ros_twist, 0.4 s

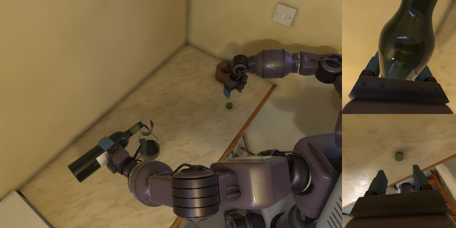R 620 200 121, 0 0 -100, 35 -94 0, 62. L 310 782 248, 74 67 0, -3 2 -100, 72. Camera -176 596 1063, 60 -7 -80, -13 -99 -1

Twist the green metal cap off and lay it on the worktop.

right_twist: {linear: {x: 0.000, y: 0.000, z: 0.000}, angular: {x: 0.00, y: 0.00, z: 0.00}}
right_gripper: {position: 0.062}
left_twist: {linear: {x: 0.000, y: 0.000, z: 0.003}, angular: {x: -0.01, y: 0.00, z: 0.00}}
left_gripper: {position: 0.062}
